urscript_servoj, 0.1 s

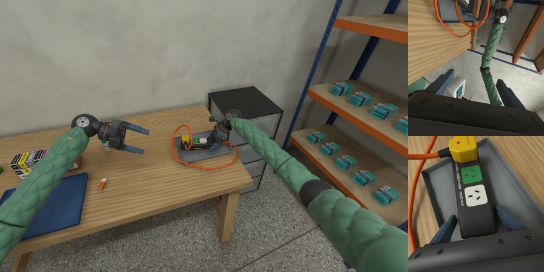R joints 44 24 -39 71 -109 80 -63, 922 -142 25, 4 55 -83, 100 -7 0, 90. L joints 30 39 -26 104 -70 78 32, 718 157 252, -13 -92 -37, -1 -37 93, 96. Torso joints 772. Camera 150 -9 741, 76 -10 -64, -12 -99 0
servoj([0.7634, 0.4184, -0.6808, 1.2342, -1.8965, 1.3968, -1.1004]) # right
rq_move(47) # right
servoj([0.5310, 0.6776, -0.4471, 1.8224, -1.2168, 1.3625, 0.5564]) # left
rq_move(34) # left
set_torso([0.772])

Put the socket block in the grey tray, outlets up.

servoj([0.7674, 0.4300, -0.6784, 1.2488, -1.8901, 1.4089, -1.0926]) # right
